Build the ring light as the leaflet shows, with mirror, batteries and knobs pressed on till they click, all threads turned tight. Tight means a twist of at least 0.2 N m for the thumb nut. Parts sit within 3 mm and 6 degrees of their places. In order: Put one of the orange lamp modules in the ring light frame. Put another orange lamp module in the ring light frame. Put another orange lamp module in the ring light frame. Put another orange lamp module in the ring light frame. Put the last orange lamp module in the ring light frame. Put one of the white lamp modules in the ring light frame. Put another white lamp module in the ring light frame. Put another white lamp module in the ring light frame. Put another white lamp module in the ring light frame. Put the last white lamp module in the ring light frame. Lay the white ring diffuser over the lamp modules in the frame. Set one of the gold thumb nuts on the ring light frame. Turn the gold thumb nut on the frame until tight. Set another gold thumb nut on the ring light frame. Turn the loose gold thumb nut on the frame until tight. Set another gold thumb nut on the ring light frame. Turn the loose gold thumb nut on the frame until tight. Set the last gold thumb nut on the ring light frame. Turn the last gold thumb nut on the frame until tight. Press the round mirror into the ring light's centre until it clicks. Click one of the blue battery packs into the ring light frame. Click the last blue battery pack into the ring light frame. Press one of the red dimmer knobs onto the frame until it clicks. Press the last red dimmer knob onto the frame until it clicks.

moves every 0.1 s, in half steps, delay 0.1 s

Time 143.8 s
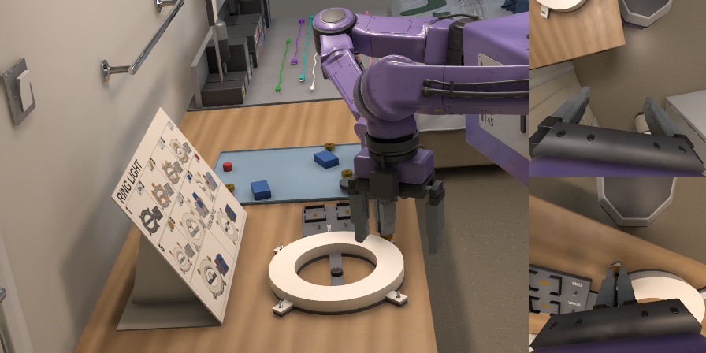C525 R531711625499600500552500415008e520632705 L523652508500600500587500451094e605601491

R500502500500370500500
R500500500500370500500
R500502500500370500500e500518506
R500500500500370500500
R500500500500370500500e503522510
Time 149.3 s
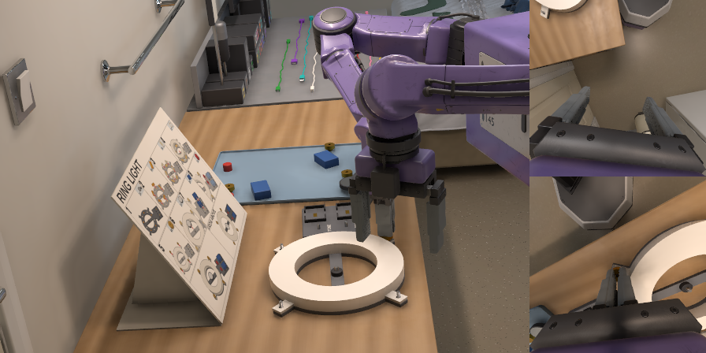C525 R532712625500600500462500407008e519632704 L524652508500600500587500451094e605602491

R500498500500386500500
R500498500500374500500e502522506
R500500500498370501500
R500500500500370500500e502524508
R500500500500370500500
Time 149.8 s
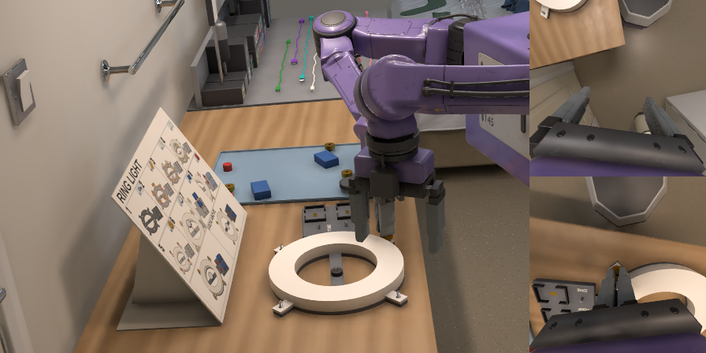C525 R531711625500600500535500406008e520634705 L523652508500600500587500451094e605601491

R500502500500370500500e500518506
R500502500498370501500
R500502500498370501500e505520509
R500500500500370500500
R500500500501370502500e503524501
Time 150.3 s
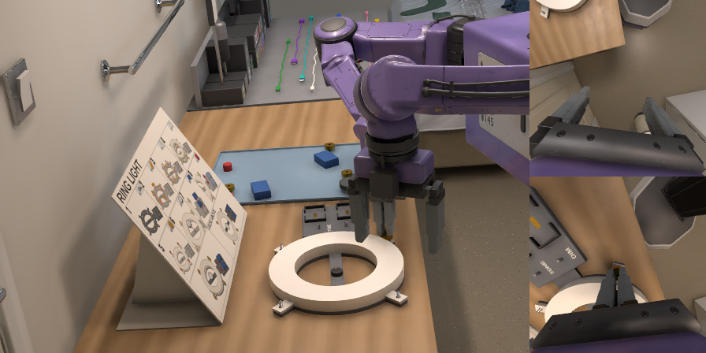C525 R531711625500600499597500475008e521638707 L523652508500600500587500451094e605601491

R500500500501370502500
R500500500500372500500
R500500500500372500500e503518503
R500500500500370500500
R500500500500370500500e503520503
